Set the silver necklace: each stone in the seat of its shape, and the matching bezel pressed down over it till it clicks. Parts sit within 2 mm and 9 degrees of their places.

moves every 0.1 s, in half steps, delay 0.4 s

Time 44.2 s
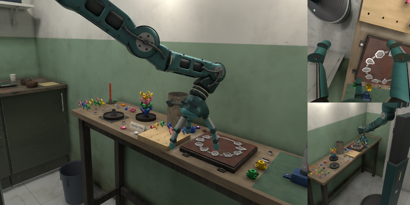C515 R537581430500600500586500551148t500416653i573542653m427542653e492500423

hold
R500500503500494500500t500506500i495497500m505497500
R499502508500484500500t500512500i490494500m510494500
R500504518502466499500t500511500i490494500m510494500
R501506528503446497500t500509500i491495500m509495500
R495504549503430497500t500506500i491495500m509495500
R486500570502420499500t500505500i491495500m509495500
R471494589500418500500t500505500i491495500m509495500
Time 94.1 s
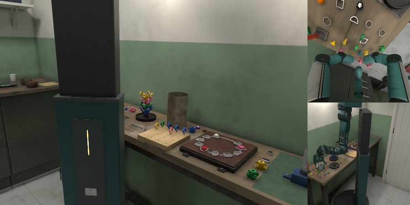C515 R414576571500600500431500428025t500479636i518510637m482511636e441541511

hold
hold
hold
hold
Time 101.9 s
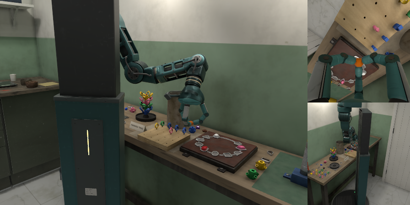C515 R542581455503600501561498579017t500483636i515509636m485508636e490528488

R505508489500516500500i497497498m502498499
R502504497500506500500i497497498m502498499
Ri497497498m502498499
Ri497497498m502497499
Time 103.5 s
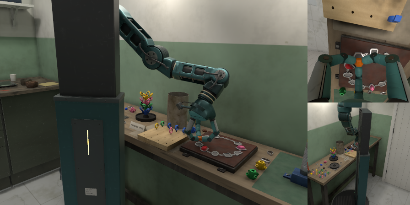C515 R547588445500600500588500548017t500483636i515509636m485509636e504515479

Ri498497499m502498499
R499504502500502500500i498497499m502498499
R499510502500506500500i497496498m502497499
R497514500500508500500i497496498m502497499
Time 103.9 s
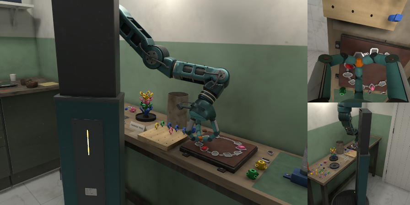C515 R547588444500600500588500548017t500483636i515509636m485508636e504514479

R498516499i497497498m502497499
R498514499i498497498m502497498
R500510500i498497498m502497498
R500506500i499498499m501498499
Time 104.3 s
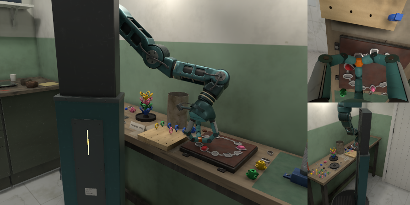C515 R547590445500600500589500545017t500483636i515509636m485509636e504514479

Rt500501500i500499500m500499500
Rt500499500i501500500m499500500
Rt500498500i501501500m498501500
Rt500497500i502501500m498501500
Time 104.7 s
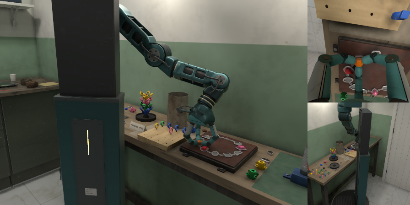C515 R547592445500600500590500544017t500483636i515509636m485508636e506512478

Rt500497500i502501500m497502500
Ri502501500
hold
hold
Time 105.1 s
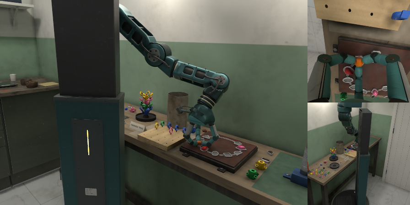C515 R546592445500600500590500544020t500482636i516509637m484509637e506512478

hold
R500484500
R500468500500500497500t500499500
R501466506498494489500
R496468512499486482500
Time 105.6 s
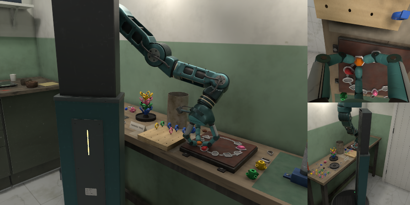C515 R546593445500600500590500544026t500479636i518511637m481511637e506512478

R495468516498482479500
R495468516496482478500
R495466524498488469500
R493464534500498456500
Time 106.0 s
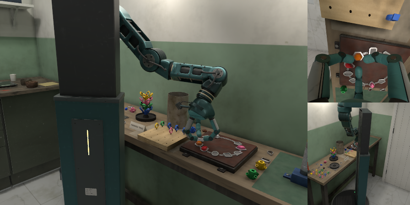C515 R547587445505600500588495547026t500479636i518511637m481511637e501517480

R488460543502504447500
R484450553505510442500
R477432570514518436500
R470418585527524436500
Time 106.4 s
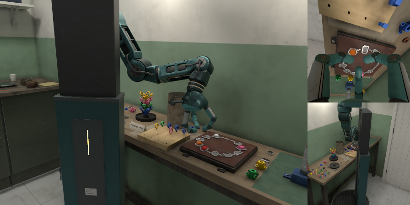C515 R546579450527596500580478556026t500479636i518511637m481511637e488529486

R467412593537526443500
R468416595547524452500
R472426600557522462500
R473442609566522474500
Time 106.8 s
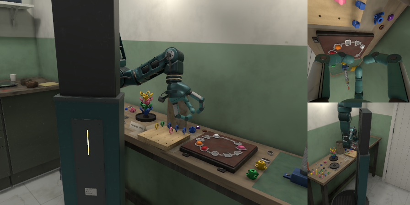C515 R543566464566575500567441545026t500478636i518511637m481511637e465539495

R473462619573518489500
R472480623578514502500
R469498624574512517500
R465512623566512531500
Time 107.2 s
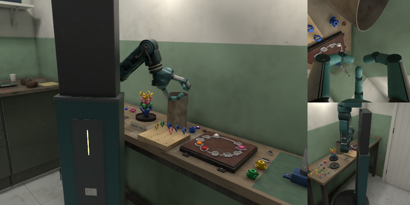C515 R537548486587548508548412506026t500478636i518511637m481511637e446541504

R459522621555512543500
R451526618546510553500
R443528612534510559500
R432528604521510562500
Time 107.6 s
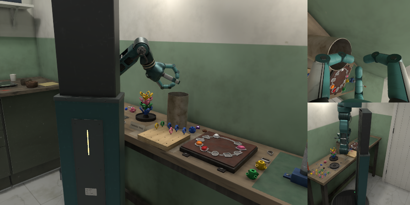C515 R529545516585547523552431450026t500478636i518511637m481511637e434540507

R419524597511510563500
R408520586504510560500
R397516574496508554500
R389520560488506548500
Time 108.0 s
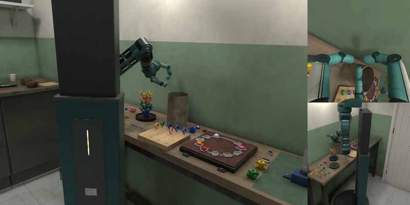C515 R517551538567568530565467432026t500478636i518511637m481511637e434540503

R388534549481504546500
R393556541478504541500
R408580535477504535500
R425600532479506529500
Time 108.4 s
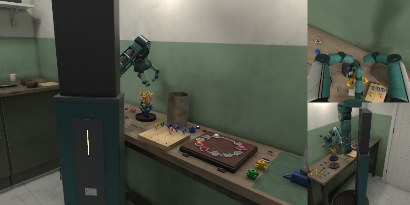C515 R495555555536590526568494427026t500478636i518511637m481511637e439541500

R440610531482508521500
R456604530487508515500
R471582526493506510500
R485556521498504503500
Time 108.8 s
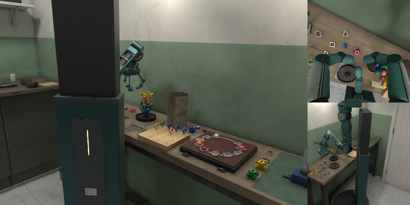C515 R473569563510599509566501425026t500478636i518511637m481511637e442541498

R493532513
R495516506
R498506503
hold
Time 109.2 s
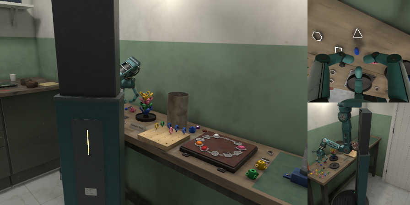C515 R464589568500600500562500421026t500478636i518511637m481511637e443541497

hold
hold
hold
R501514498499498502500
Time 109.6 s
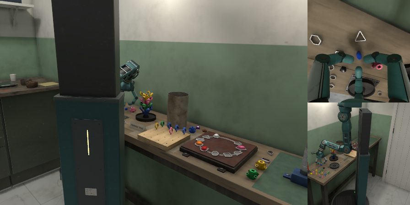C515 R463592569501600500561500421026t500478636i518511637m481511637e443541497

R501526498499494502500
R501530498
R501528498
R500522500
R500512500
hold
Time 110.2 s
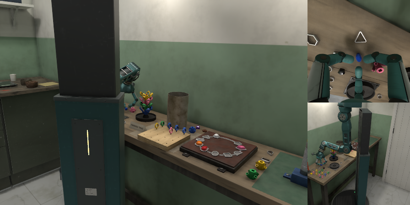C515 R463596569500600500563500423026t500478636i518511637m481511637e443541497

hold
Rt500503500i498499500m502499500
Rt500505500i496498500m504497500
R500502500
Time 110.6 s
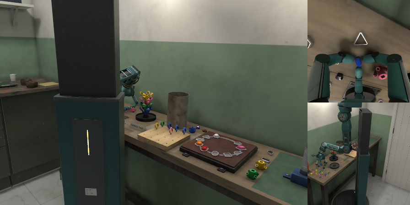C515 R463600569500600500563500423026t500478636i518510636m481511636e443541497

Rt500504500i496498500m504498500
Rt500504500i496498500m504498500
Rt500499499i499499499m501499499
Rt500500498i497498497m503498497
hold
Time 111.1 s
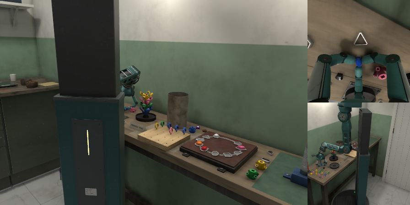C515 R463600569500600500563500423019t500483636i515509636m484509636e443541497

Rt500503499i497498498m503498498
Ri497498499m503498499
hold
Rt500502499
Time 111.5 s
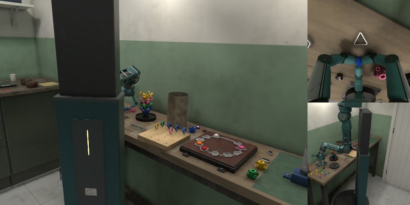C515 R463600569500600500563500423017t500483636i514508636m486508636e443541497

hold
R500500500
R500488500
R502472501501496498500
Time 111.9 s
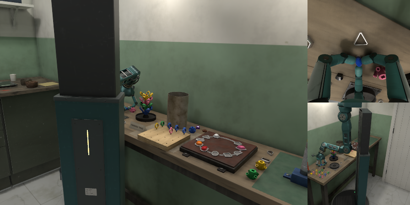C515 R463600569500600500563500423016t500483636i514508636m486508636e443541497

R506446502504480495500i498498499m501499499
R516420502507462487500i498498499m501499499
R533398502516450475500i498498499m501499499
R550388502521448464500i498498499m502498499
R567392492527450453500i497498498m503498499
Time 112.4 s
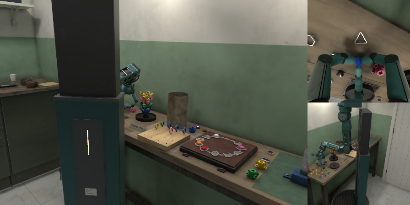C515 R463596569501600500566500425016t500483636i514508636m486508636e443541497

R580402482533454445500i497497498
R591422467535458439500i497497498
R599438456531460436500i497497498
R603450444522462432500
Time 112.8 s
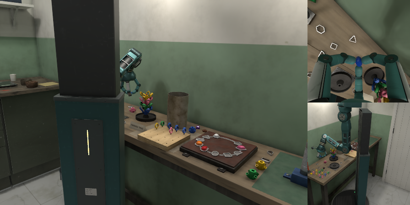C515 R475570570524595521589488456016t500483636i514508636m486508636e444541499

R606460436512466429500
R606464429496470430500
R604466422480472429500
R598470416465476433500i498497498m502498498
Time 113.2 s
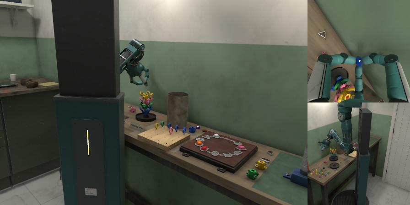C515 R494556563548572550588459475016t500483636i514508636m486508636e437540495

R594474408450478439500
R588480399439480448500
R579490392432480458500i498497499m502498499
R566502385427478472500i498497499m502498499
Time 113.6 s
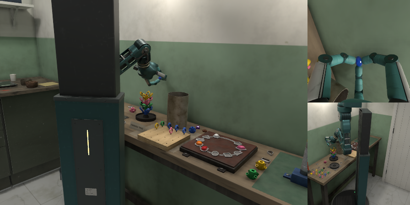C515 R516547547565546561559419498016t500483636i514508636m486508636e433540501

R557514378425476488500i498497499m502498499
R546526375429474503500i498497498m502498499
R539534375433474513500i498497498m502498499
R535542377439474520500i498497498m502498499
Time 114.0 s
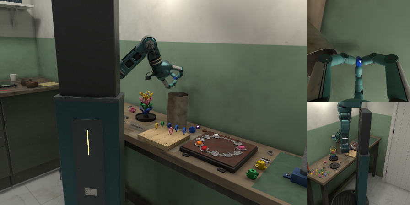C515 R534544525571547552524414545016t500483636i514508636m486508636e443541504

R534548379446472527500i498497498m502498498
R533554380452472532500i498497498m502497498
R531558382458472534500i498497498m502497498
R531560382463472535500i498497499m502498499
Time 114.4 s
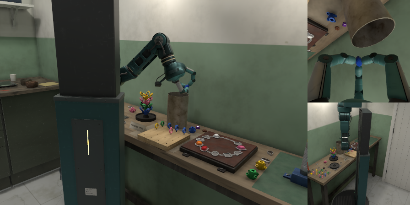C515 R543550498559572536512448584016t500483636i514508636m486508636e458540502

R529562382468472534500i498497499m502498499
R527564384472472532500i498497498m502498499
R527566384474472528500i498497498m502498499
R525568387480472525500i498497498m502498499
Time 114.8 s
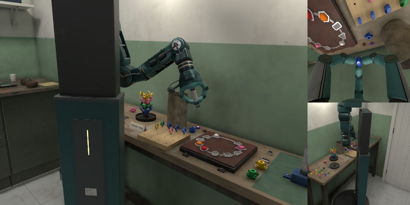C515 R549563472533592519500479598016t500483636i514508636m486508636e472537496

R523566393484472518500i498497499m502497499
R517552411490476510500i498497498m502497498
R511538437493484503500i498497498m502497498
R508524461496490499500i498497498m502497498
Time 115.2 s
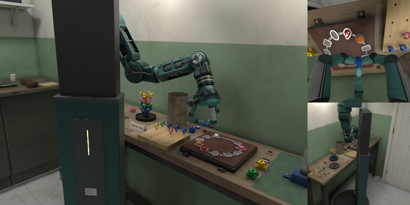C515 R554577446508600506482496598016t500483636i514508636m486508636e485530488

R504514481t500503499i498497499m501498499
R503504492498498499500t500502499i498497499m501498499
Ri499498499m501498499
Ri498498499m501498500
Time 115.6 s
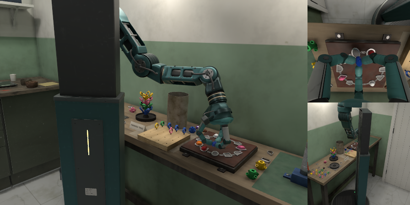C515 R557587429500600501467499594016t500483636i514508636m486508636e494522478

Ri498498499m501498500
Ri498498499m501498499
Ri498498499m501498499
Ri498498499m501498499
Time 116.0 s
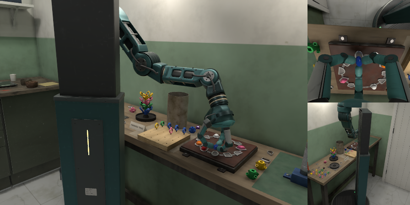C515 R558588427500600500466500594016t500483636i514508636m486508636e495521477

Ri498498499m501498499
R500502500500498500500i498498498m501498499
R500508500500494500500i498498498m501498499
R497514500500490500500i498498499m501498499
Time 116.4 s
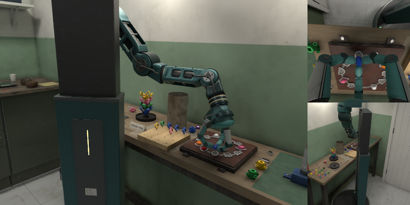C515 R558588427500600500466500594016t500483636i514508637m486508637e495521477

R497516500500492500500i498498499m501498499
R500516500500496500500i498498499m501498499
R501512498i498498499m501498499
R500508500i499498499m501498499
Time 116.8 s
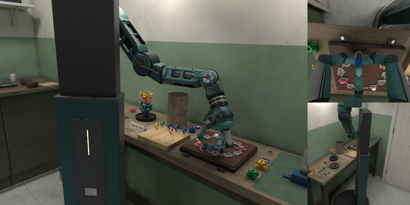C515 R558589428500600500463500593016t500483636i514508636m486508637e495521477

R500504500t500501500i499499500m500499500
Rt500499500i501500500m499500500
Ri501501500m499501500
Rt500498500i502501500m498501500
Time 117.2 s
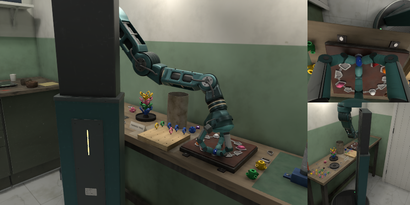C515 R558592427500600500460500592016t500483636i514508636m486508637e495521476

Rt500497500i502501500m497502500
Rt500497500i503502500
Rt500497500
Rm498501500
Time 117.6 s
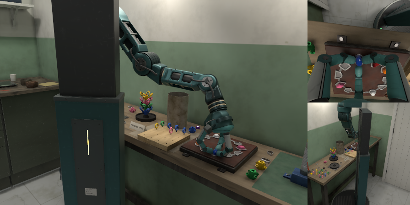C515 R558593428500600500460500592018t500482636i515509636m485509636e495521476

Rt500500499
Rt500501500
hold
hold
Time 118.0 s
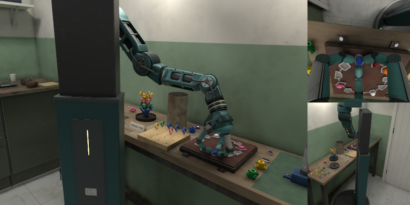C515 R558593428500600500460500592024t500479636i518510636m483510636e495521476

R500484500m501500500
R498464503500498500500t500496500i502501500m498501500
R489444522500484500500t500494500i504502500m496502500
R478430544500470500500t500495500
R464428573502464501500
R455432596500464503500
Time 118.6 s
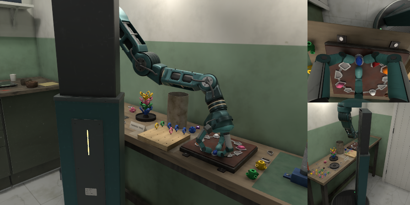C515 R558591427500600500460500592025t500480636i518511636m482511636e494521476

R450438607500466503500
R448442608500468503500
R447444610502468504500
R446446612502468504500
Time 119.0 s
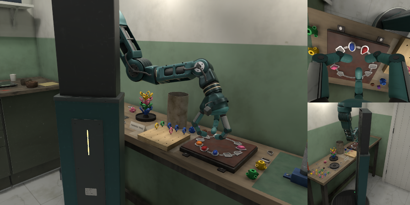C515 R553578436500600500444500583034t500474636i522513636m478513636e486529483

R447454614502468504500
R445460616502470504500
R444470618499470504500
R443478619498468506500
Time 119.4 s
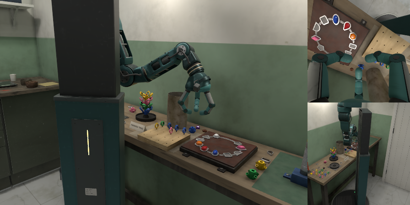C515 R542564460499600499426500567035t500474636i522513636m478513636e474536494

R442488621498468506500
R440496620498468503500
R437500620498468503500
R435502621498468503500
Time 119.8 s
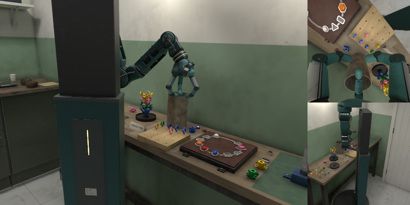C515 R530555485498600497412500548035t500474636i522513636m478513636e465539502

R434504618499468504500
R431506615499468504500
R426510612500468503500
R420514610502468501500
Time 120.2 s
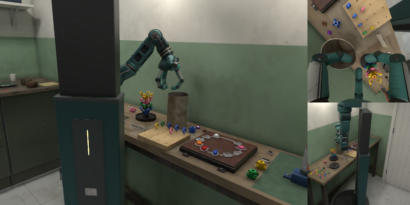C515 R517554510497600493403499525035t500474636i522513636m478513636e455541506

R416520605504466501500
R413526600504466501500
R409536592506466502500
R406544585506466502500
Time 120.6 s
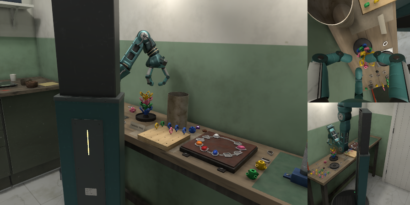C515 R500555538497599490400497498035t500474636i522513636m478513636e450541507

R405554579508466503500
R406562578508466503500
R409570575508466503500
R412574574508466503500
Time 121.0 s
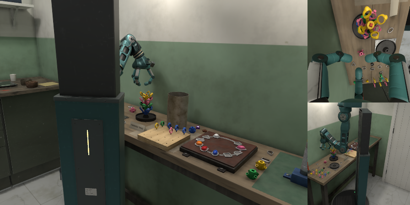C515 R483560557500600492403498476035t500474636i522513636m478513636e448541507

R415576572508466503500
R422574567506468502500
R437562553506476502500
R454544536504482501500
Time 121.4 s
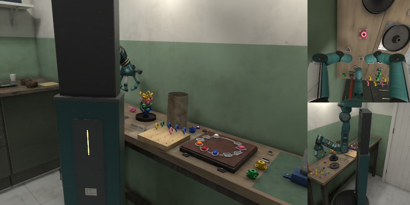C515 R463573573501600496412498452035t500474636i522513636m478513636e447541506

R472526522503488502500
R486512512
hold
R499502502
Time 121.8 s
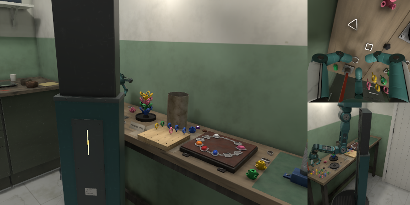C515 R447588587501600499425500433035t500474636i522513636m478513636e446541511

hold
hold
hold
R500512500500498500500
